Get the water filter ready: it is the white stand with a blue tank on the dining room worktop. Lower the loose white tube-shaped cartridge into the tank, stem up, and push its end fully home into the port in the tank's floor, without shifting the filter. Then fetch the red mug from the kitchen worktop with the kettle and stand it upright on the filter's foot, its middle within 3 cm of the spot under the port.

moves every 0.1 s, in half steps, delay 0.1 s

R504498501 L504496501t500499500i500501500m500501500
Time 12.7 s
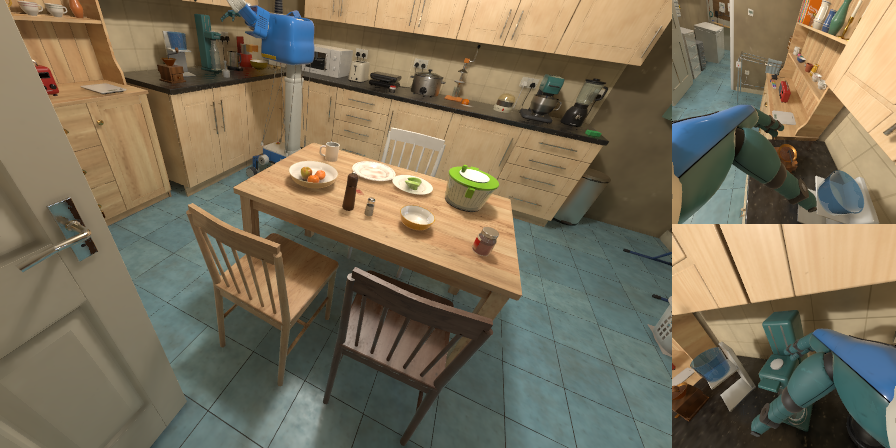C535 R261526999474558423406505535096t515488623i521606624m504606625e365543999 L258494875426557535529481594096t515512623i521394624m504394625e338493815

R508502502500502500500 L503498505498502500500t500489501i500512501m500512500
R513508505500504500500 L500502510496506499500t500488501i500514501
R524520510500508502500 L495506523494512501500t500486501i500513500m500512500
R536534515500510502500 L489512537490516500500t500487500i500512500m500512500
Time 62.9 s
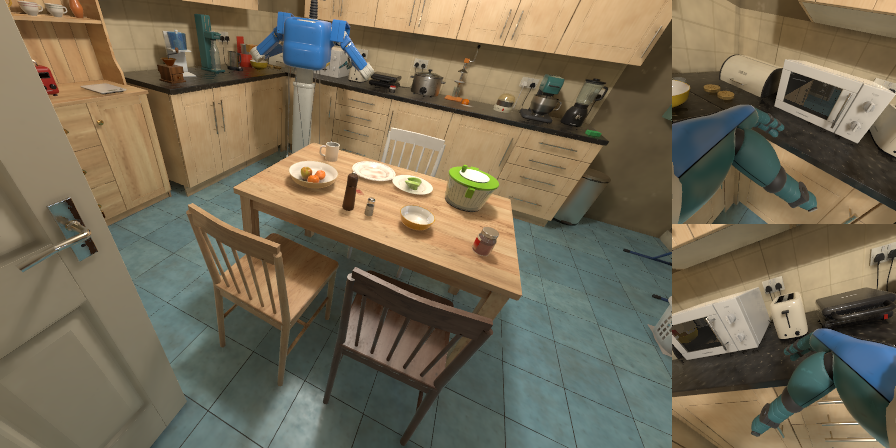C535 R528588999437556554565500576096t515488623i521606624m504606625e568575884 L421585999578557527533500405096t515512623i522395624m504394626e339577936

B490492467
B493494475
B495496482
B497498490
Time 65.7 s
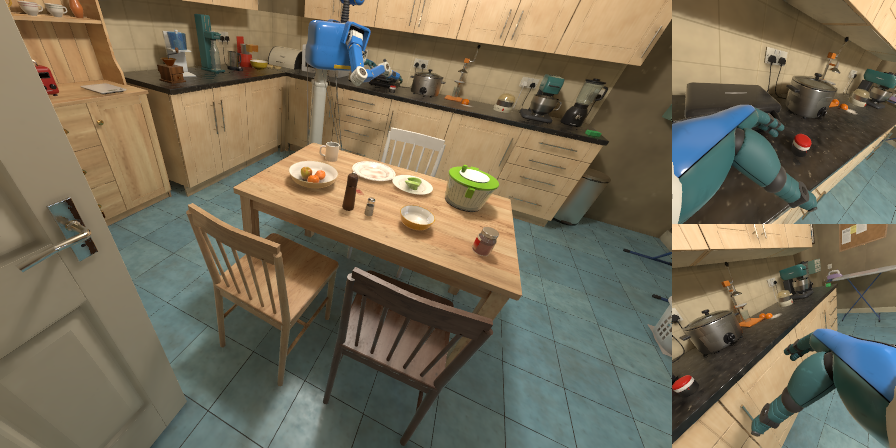C535 R633588903516556581598500481096t515488623i521606624m504606625e548575808 L609586999561557445434500425096t515512623i522395624m504394626e477577999

B532485416
B532486418
B531487421
B530487423
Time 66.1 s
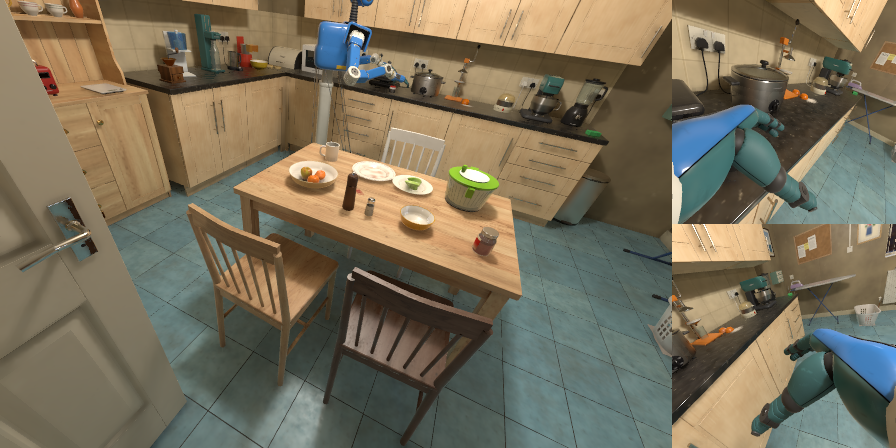C535 R641588869535556575590500457096t515488623i521606624m504606625e535575797 L644586981546557432417500444096t515512623i522395624m504394626e520577999

B528487428
B526489432
B525490436
B523490441
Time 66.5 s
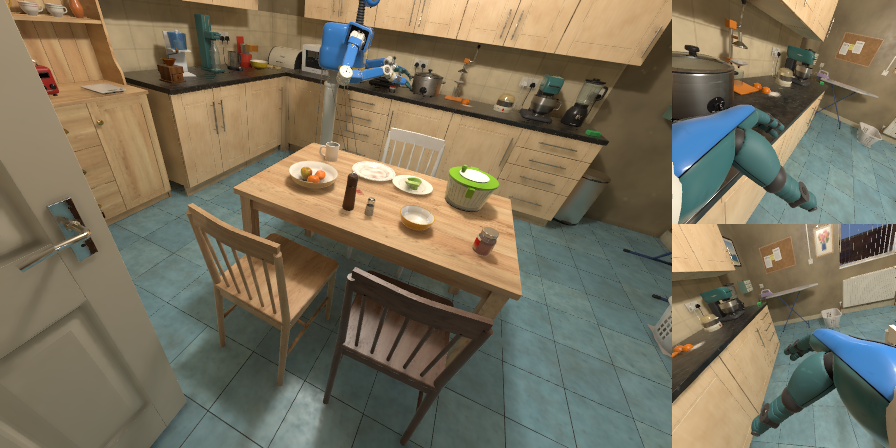C535 R640588839550556566579500439096t515488623i521606624m504606625e521575792 L667586948531557424407500462096t515512623i522395624m504394626e558577999

B521491445
B519492451
B517493457
B514494463
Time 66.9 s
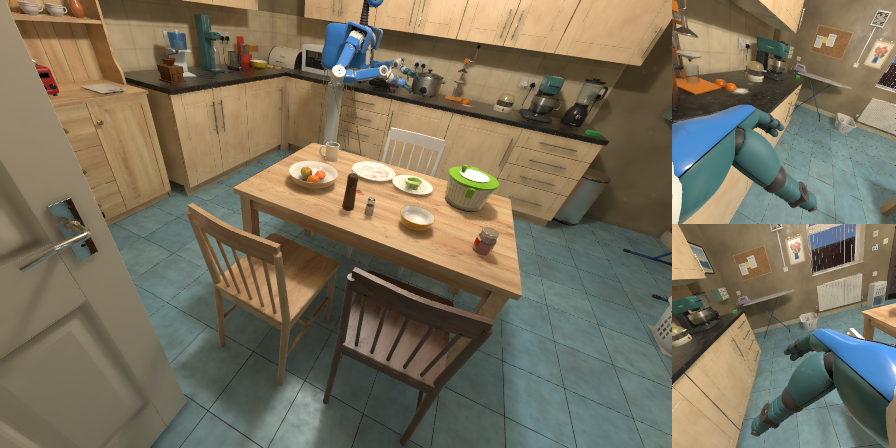C535 R636588818560556557569500427096t515488623i521606624m504606625e510575789 L679585920519557420403500477096t515512623i522395624m504394626e585577999

B512496469
B510497476
B507497482
B504498489
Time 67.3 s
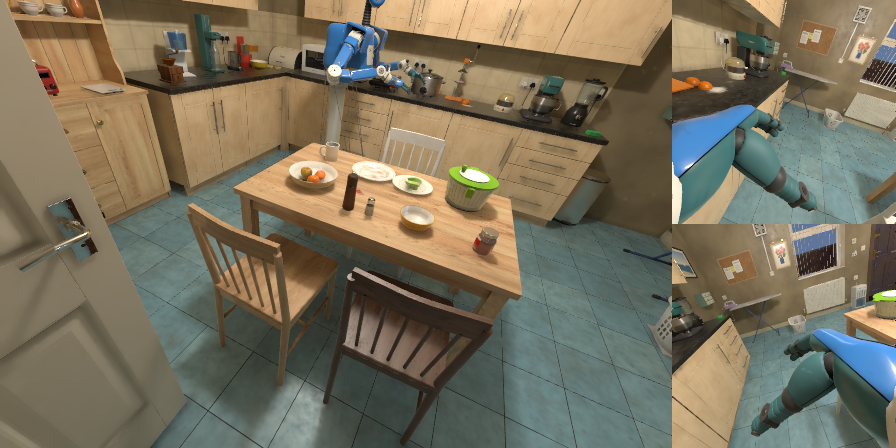C535 R632588806565556552562500422096t515488623i521606624m504606625e504575789 L684585905512557419401500485096t515512623i522395624m504394626e599577999

hold
hold
hold
hold
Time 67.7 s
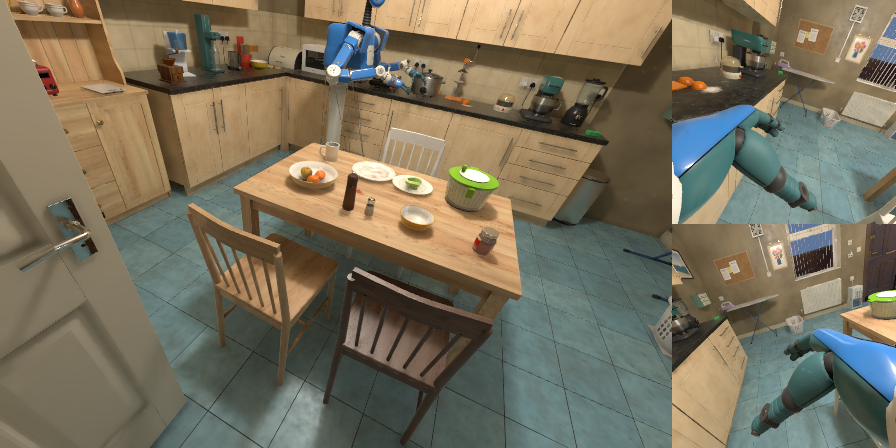C535 R631588804565556551561500421096t515488623i521606624m504606625e503575789 L684585903511557419401500487096t515512623i522395624m504394626e602577999

hold
hold
hold
hold
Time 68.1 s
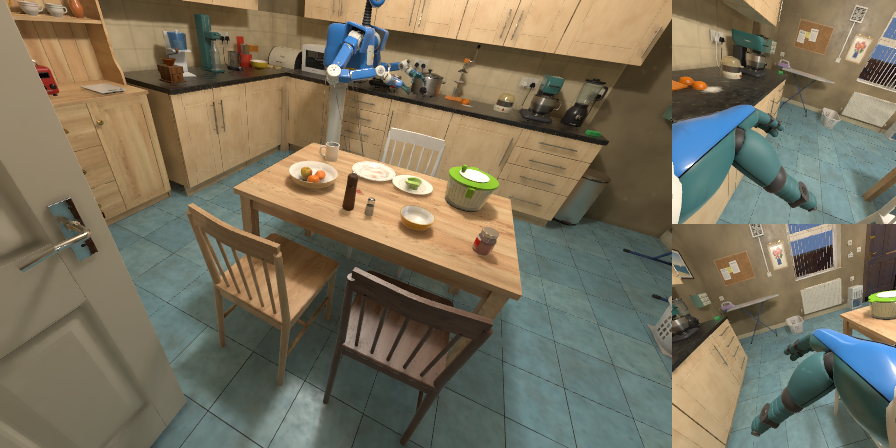C535 R631588805565556551561500421096t515488623i521606624m504606625e503575789 L684586903511557419401500487096t515512623i522395624m504394626e602577999

hold
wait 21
B501500500
B504500500
B509500500
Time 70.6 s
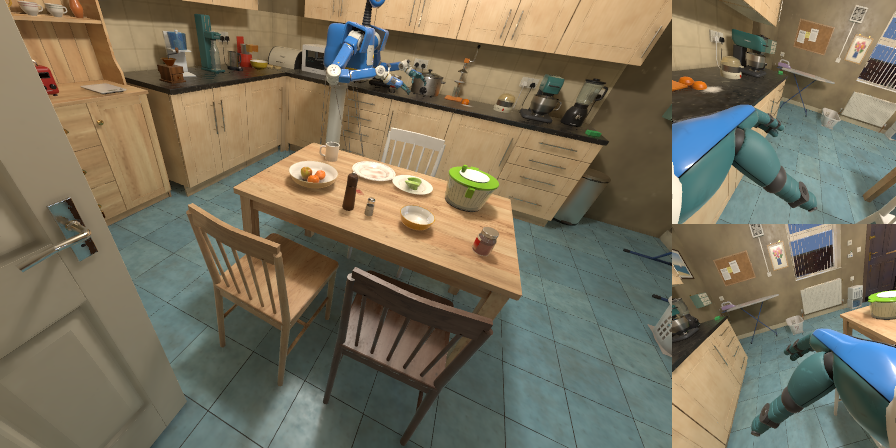C535 R631588805565556551561500421096t515488623i521606624m504606625e503575789 L684585903511557419401500487096t515512623i522395624m504394626e602577999

B514501500
B519501500
B523501500
B527501500
